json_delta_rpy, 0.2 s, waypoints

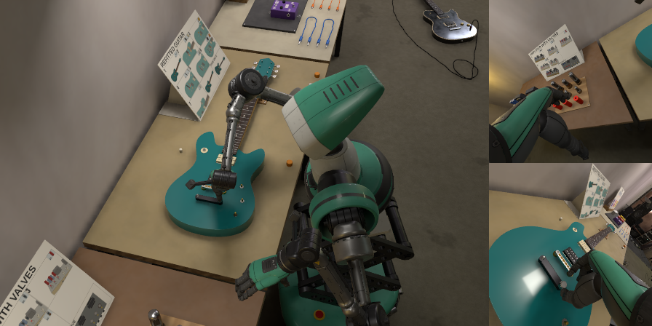R 451 -23 101, 1 -1 -100, 9 -100 1, 16, tips 15 25 124, 15 69 126, 6 43 74, -10 41 65, -22 40 58. L 338 416 258, 0 0 -100, -100 0 0, 96, tips 15 12 123, 21 -106 124, 4 -106 125, -13 -107 122, -28 -104 102. Base. Camera 393 1038 1400, -2 -68 -74, -100 6 -3

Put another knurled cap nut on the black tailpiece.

{"right": {"position": {"x": 8.9, "y": -31.6, "z": 32.7}, "rotation": {"roll": 0.0, "pitch": 0.0, "yaw": 4.0}, "grip": 0.17, "thumb": {"thumb_x": 0.1, "thumb_y": -0.1, "thumb_z": 0.0}, "index": {"index_x": -0.1, "index_y": -0.2, "index_z": 0.0}, "middle": {"middle_x": -0.1, "middle_y": 0.1, "middle_z": 0.3}, "ring": {"ring_x": 0.0, "ring_y": -1.0, "ring_z": 0.5}, "little": {"little_x": 0.1, "little_y": 0.0, "little_z": 1.2}}, "left": {"position": {"x": -0.4, "y": -0.3, "z": 0.2}, "rotation": {"roll": 0.0, "pitch": -0.1, "yaw": 0.0}}, "base": {"forward": -0.1, "left": 0.1, "turn_left": 0.0}}
